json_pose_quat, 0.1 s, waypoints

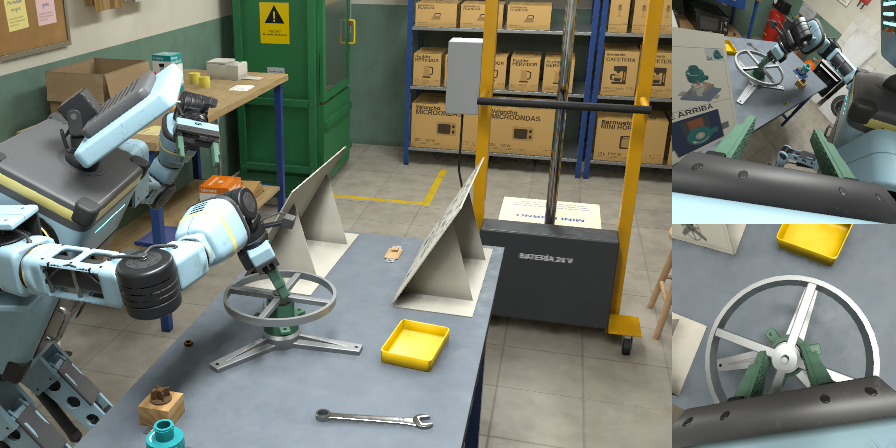R 545 -40 130, 40 15 -90, 35 -94 0, 45. L 281 315 301, 28 -85 -45, -86 -43 28, 77. Base. Camera 816 -1514 847, -10 93 -36, 99 10 0
{"right": {"position": [0.545, -0.040, 0.130], "rotation": [0.039, -0.960, -0.174, -0.217], "gripper": 0.045}, "left": {"position": [0.281, 0.315, 0.301], "rotation": [0.371, 0.759, -0.386, 0.370], "gripper": 0.077}, "base": [0.000, 0.000, 0.000]}

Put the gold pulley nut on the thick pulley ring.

{"right": {"position": [0.543, -0.041, 0.136], "rotation": [0.037, -0.961, -0.170, -0.214]}, "left": {"position": [0.281, 0.309, 0.298], "rotation": [0.372, 0.759, -0.385, 0.371]}}
